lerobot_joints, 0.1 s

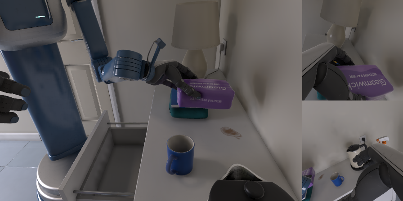R joints 31 49 -26 114 -105 52 -131, 714 -155 1150, -5 79 -61, 100 9 4, 136, tips 21 -16 175, 30 148 177, 6 149 178, -18 150 173, -40 147 146. L joints 20 -1 -13 93 -62 -108 138, 743 372 962, 59 53 -61, 66 -75 -1, 85, tips 22 -11 177, 29 -117 178, 6 -117 178, -18 -114 173, -39 -115 155. Torso joints 489. Camera 1152 -142 1281, -70 52 -49, 63 77 -8
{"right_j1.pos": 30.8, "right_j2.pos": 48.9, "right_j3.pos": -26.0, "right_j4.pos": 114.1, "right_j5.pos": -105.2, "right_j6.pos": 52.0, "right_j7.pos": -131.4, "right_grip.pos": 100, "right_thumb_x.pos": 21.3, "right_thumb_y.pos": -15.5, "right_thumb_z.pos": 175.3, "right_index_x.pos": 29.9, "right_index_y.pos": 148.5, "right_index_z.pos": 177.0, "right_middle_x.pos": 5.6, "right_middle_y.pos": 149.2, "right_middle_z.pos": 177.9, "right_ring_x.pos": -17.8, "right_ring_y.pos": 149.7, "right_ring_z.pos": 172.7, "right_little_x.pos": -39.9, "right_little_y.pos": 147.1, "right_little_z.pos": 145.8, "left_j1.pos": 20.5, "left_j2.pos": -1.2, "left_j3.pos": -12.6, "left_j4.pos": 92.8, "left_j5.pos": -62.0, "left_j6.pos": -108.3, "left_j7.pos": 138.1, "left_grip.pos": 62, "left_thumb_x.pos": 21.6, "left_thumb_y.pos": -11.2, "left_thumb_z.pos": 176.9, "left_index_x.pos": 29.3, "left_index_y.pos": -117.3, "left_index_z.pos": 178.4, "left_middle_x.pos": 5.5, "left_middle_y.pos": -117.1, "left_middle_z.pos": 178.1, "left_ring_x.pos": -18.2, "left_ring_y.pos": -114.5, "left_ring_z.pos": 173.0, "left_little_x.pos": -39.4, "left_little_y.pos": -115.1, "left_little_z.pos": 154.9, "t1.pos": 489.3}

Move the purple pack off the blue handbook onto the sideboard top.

{"right_j1.pos": 30.9, "right_j2.pos": 48.9, "right_j3.pos": -25.9, "right_j4.pos": 114.1, "right_j5.pos": -105.1, "right_j6.pos": 52.1, "right_j7.pos": -131.4, "right_grip.pos": 100, "right_thumb_x.pos": 21.2, "right_thumb_y.pos": -15.5, "right_thumb_z.pos": 175.3, "right_index_x.pos": 29.9, "right_index_y.pos": 148.4, "right_index_z.pos": 177.0, "right_middle_x.pos": 5.6, "right_middle_y.pos": 149.1, "right_middle_z.pos": 178.0, "right_ring_x.pos": -17.8, "right_ring_y.pos": 149.7, "right_ring_z.pos": 172.7, "right_little_x.pos": -39.9, "right_little_y.pos": 147.0, "right_little_z.pos": 145.9, "left_j1.pos": 26.4, "left_j2.pos": -1.5, "left_j3.pos": -14.7, "left_j4.pos": 84.4, "left_j5.pos": -59.0, "left_j6.pos": -108.1, "left_j7.pos": 141.5, "left_grip.pos": 52, "left_thumb_x.pos": 21.3, "left_thumb_y.pos": -18.0, "left_thumb_z.pos": 176.9, "left_index_x.pos": 29.4, "left_index_y.pos": -114.3, "left_index_z.pos": 178.3, "left_middle_x.pos": 5.8, "left_middle_y.pos": -114.5, "left_middle_z.pos": 177.5, "left_ring_x.pos": -17.9, "left_ring_y.pos": -111.8, "left_ring_z.pos": 172.7, "left_little_x.pos": -39.3, "left_little_y.pos": -114.7, "left_little_z.pos": 155.0, "t1.pos": 488.6}
